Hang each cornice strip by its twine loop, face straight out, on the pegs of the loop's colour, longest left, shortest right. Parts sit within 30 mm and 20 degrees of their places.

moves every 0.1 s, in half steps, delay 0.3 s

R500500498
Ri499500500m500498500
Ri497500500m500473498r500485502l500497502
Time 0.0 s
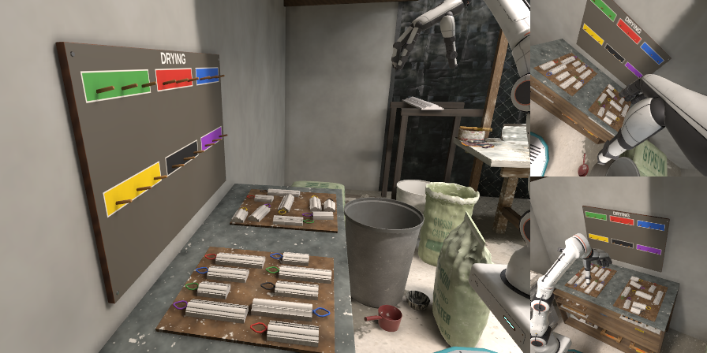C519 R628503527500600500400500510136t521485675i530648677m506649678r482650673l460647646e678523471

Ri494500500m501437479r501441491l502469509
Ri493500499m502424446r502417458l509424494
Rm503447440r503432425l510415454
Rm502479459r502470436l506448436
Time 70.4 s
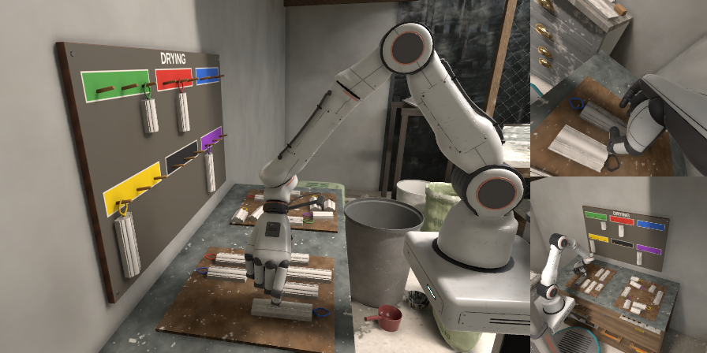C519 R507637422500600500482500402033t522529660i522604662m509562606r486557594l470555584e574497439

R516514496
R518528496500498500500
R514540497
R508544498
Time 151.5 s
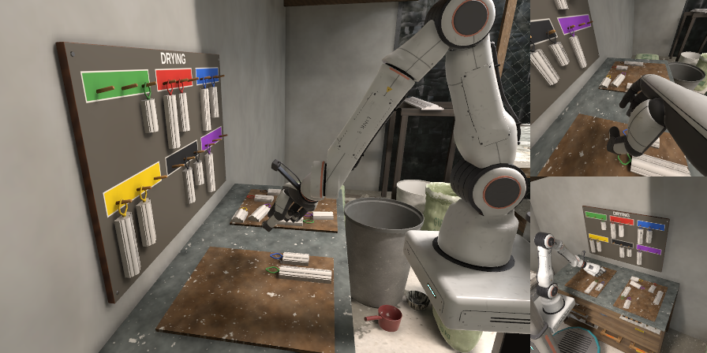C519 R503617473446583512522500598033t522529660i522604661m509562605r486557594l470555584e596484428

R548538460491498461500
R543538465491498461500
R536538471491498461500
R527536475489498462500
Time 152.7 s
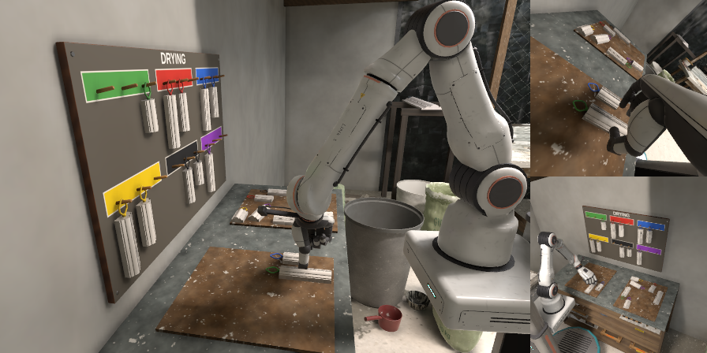C519 R525636457500600500520500598033t522529660i522604661m509562605r486557594l470555584e584489425

R500540498
R502546500
R500540500
R500530498
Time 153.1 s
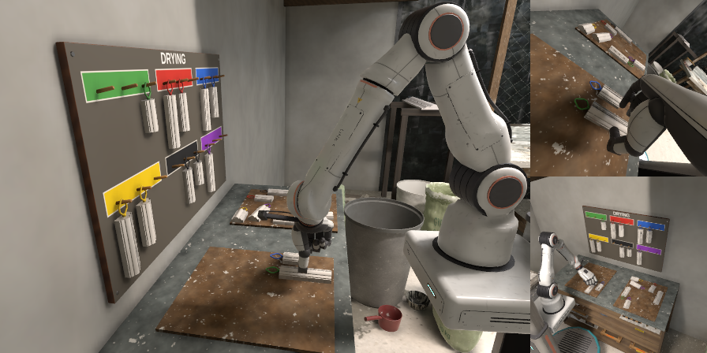C519 R525642457500600500519500598033t522529660i522604661m509562605r486557594l470555584e579492425

R499516488
R499506480
R499502488
R502506501
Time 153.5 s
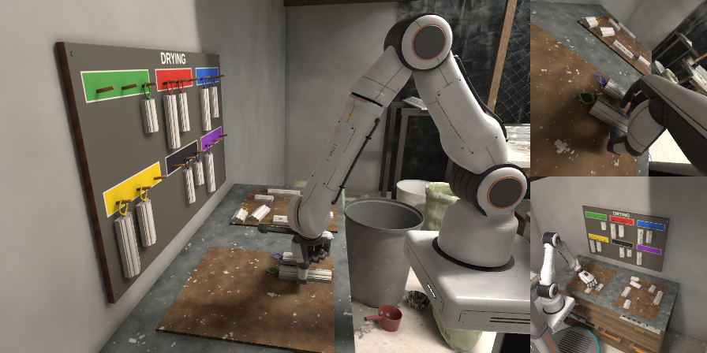C519 R525649456500600500519500598033t522529660i522604661m509562605r486557594l470555584e573495424

hold
hold
R502500501
hold
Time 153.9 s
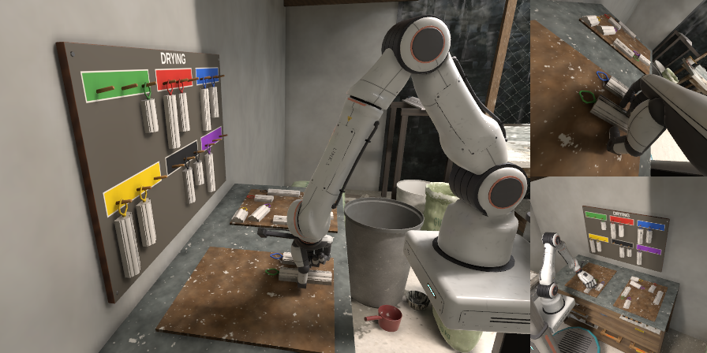C519 R524650455500600500519500598033t522529660i522604662m509562605r486557594l470555584e573496423

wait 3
R503500503
hold
hold
Rt500501500
hold
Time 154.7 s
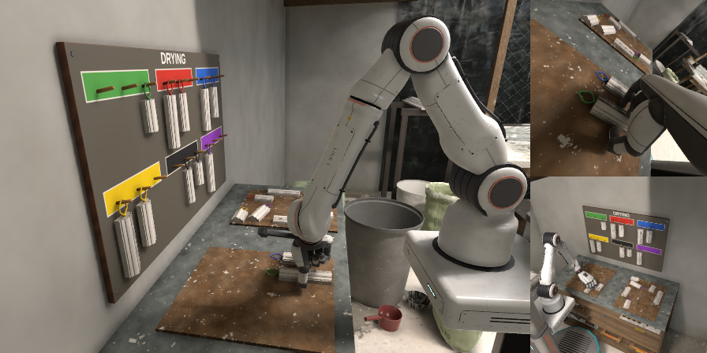C519 R525650455500600500519500598033t522528660i522604662m509562605r486557594l470555584e573496424

Rt502506495i502494495
R500502500t502511495i502489495
R500504500t502510496i502490497
R500504500t499497503i500502501
R502506501t499500502i500499499m500500498r500500498l500501498
Rt499505501i500495498m500499495r500500496l501500496
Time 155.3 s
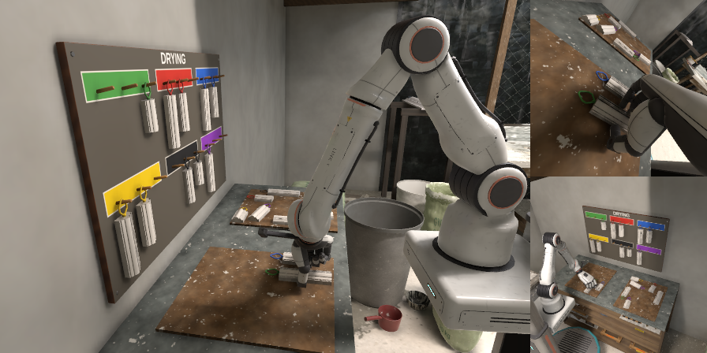C519 R525651455500600500519500598025t523534656i524599658m509562605r486557594l470555584e572496424

Rt501508499i501493497r500500496l501501496
Rt501509497i501491496m500500495r500500496l501501496
R502504501t502510494m500500495r500500496l501501496
Rr500501496
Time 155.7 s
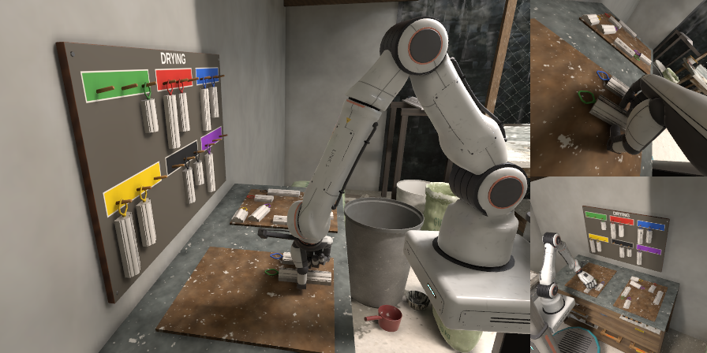C519 R524651455499600500519500598026t522533658i523598657m509562602r486557591l470556582e572496424

Rm500500496r500501496l500501497
R500488500t501509497m500500496r500501496l500501497
R498468500499500502500
R489444498499500506500m500501496r500501496l500501497
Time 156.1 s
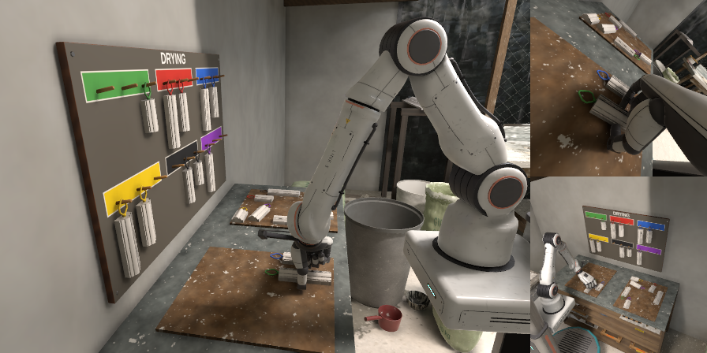C519 R524652455500600500519500598024t523534655i524598656m509561596r486558586l470557577e572497424

R478426495503500514500
R463416490505500519500
R454412486504500524500m500502499r499502499l500501499
R447412484505500528500
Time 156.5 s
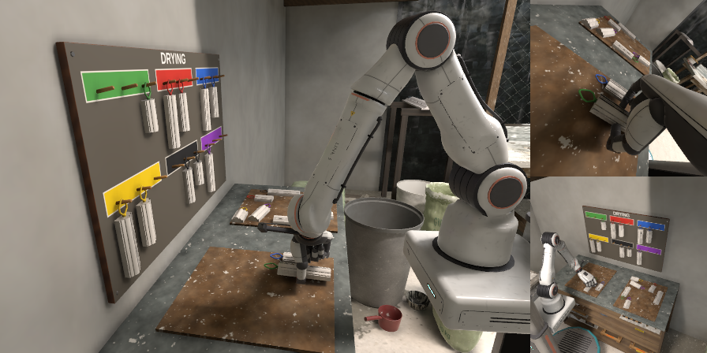C519 R523643455496600501519500598025t523534655i524598656m509562591r486558581l469559573e580491424

R442414483505500530500
R440420481505500532500
R438420480505500532500
R437420478506500534500
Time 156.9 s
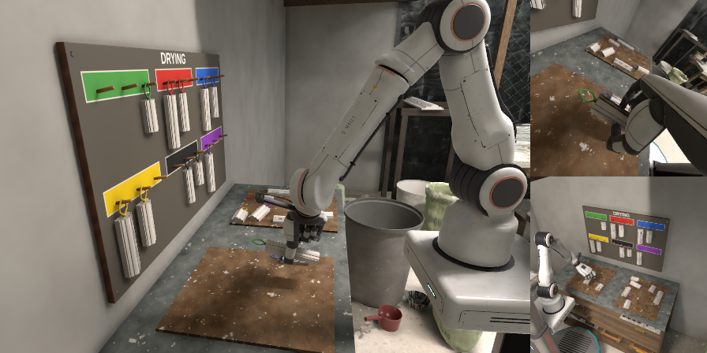C519 R511624452477597504519500598026t523534655i524598656m509564589r486560580l469560572e593485423

R437424478508500533500
R437424478508500533500
R437422476506500534500
R439424476506500534500
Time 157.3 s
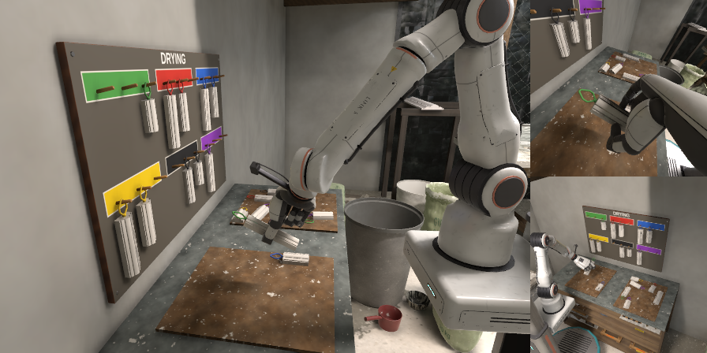C519 R496607447455589508519501598026t523534655i524598656m509564589r486560580l469560572e599483422

R438426474506500534500
R436424472506500535500
R437426470506500535500
R438424472506500535500
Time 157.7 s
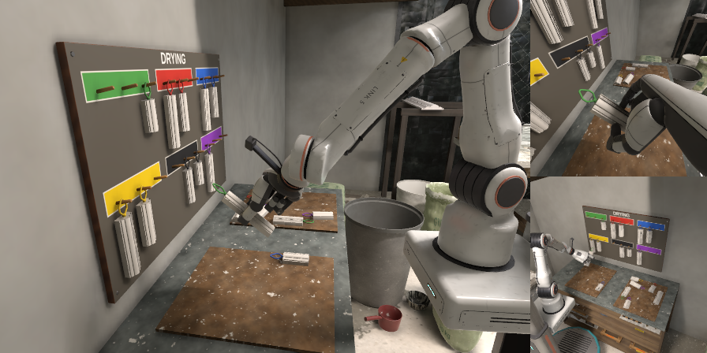C519 R481589442435575512519500598026t523534655i524598656m509564589r486560580l469560572e600483420

R438424472506498535500
R439424469506498535500
R441424469506500534500
R441424469506500534500
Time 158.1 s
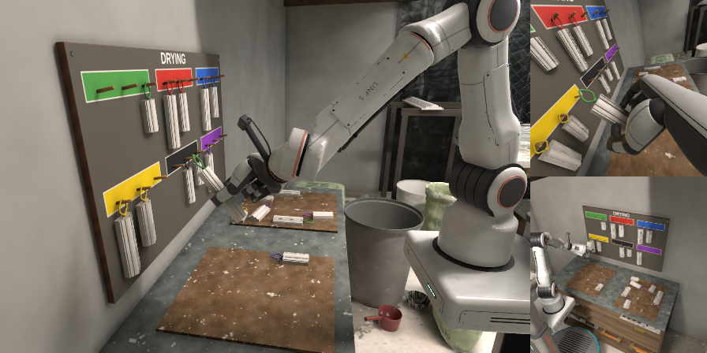C519 R466572435418556516520501598026t523534655i524598656m509564589r486560580l469560572e596484417

R439426469508500535500
R439426467508498535500
R437426468506498534500
R438430474505500532500
